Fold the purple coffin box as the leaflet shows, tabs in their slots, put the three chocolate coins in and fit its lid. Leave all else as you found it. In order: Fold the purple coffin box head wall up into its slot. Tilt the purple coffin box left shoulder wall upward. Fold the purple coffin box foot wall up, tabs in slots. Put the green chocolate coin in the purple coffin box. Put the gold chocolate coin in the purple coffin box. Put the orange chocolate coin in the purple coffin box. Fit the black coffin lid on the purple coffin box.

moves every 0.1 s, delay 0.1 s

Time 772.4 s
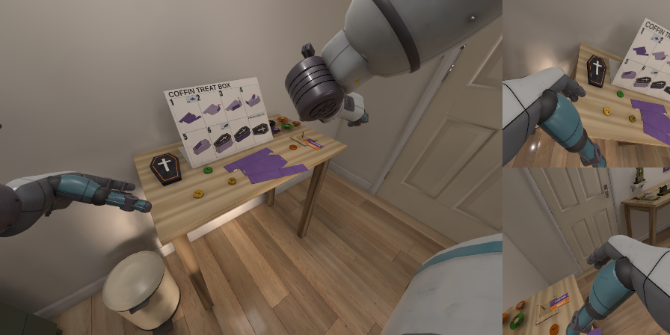C537 R557552381502563577600500497119t521486652i530630654m506630655e599445303 L436570316568562539569465436119t521513652i530370654m506370654e364596202 E464538

hold
B500499500
B500497500
B499493500
B498489500
B498486500
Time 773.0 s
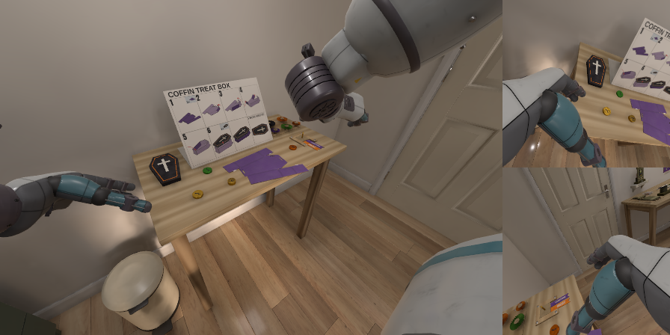C537 R557552382503563578600500497119t521486652i530630654m506630655e600445303 L436570316568562539569465436119t521513652i530370654m506370654e365596202 E464538

B498483499
B497480499
B497476499
B496473500
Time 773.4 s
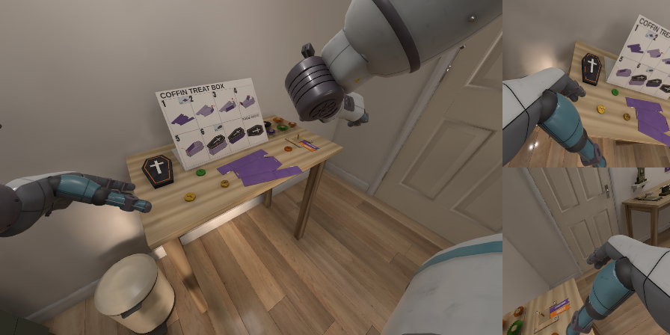C537 R557552382503563578600500497119t521486652i530630654m506630655e600445303 L436570316568562539569465436119t521513652i530370654m506370654e365596202 E464538

B496471499
B496469499
B496466499
B495464500
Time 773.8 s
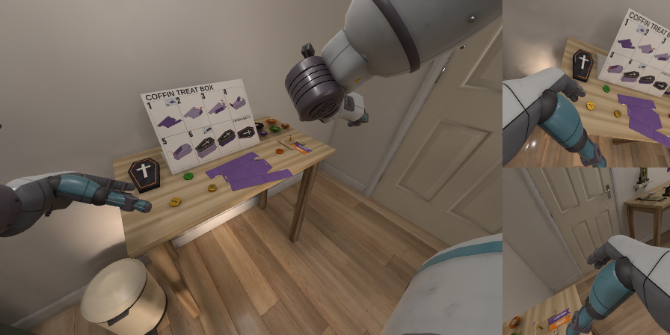C537 R557552382502563578600500497119t521486652i530630654m506630655e599445303 L436570316568562539569465436119t521513652i530370654m506370654e364596202 E464538

B494462499
B494461499
B495460499
B495460499
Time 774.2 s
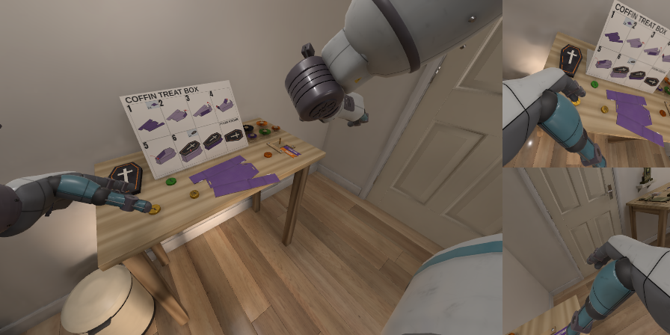C537 R557552381502563577600500497119t521486652i530630654m506630655e599445303 L436570316568562539569465436119t521513652i530370654m506370654e364596202 E464538

B494459499
B494459499
B494458499
B494459499
